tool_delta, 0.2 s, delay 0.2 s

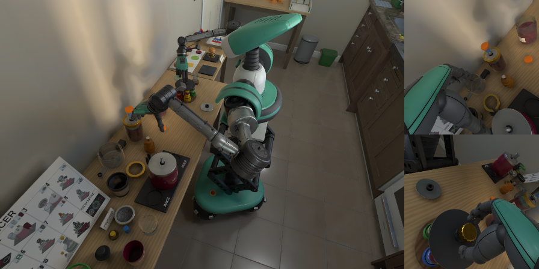R -66 852 1238, 0 100 -1, 9 -1 -100, 50, tips 15 14 124, 23 79 126, 7 79 126, -10 41 66, -21 39 59. L -165 641 623, 0 100 0, 79 0 -62, 96, tips 15 12 123, 21 -106 124, 4 -106 125, -13 -107 122, -28 -104 102. Base. Camera 996, 4 75 66, 100 -6 0

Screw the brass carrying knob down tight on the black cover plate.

R499501500501500401501t500500500i500500500m500500500r500500500l499500499 L500500500t500500500m500500500 B500500500
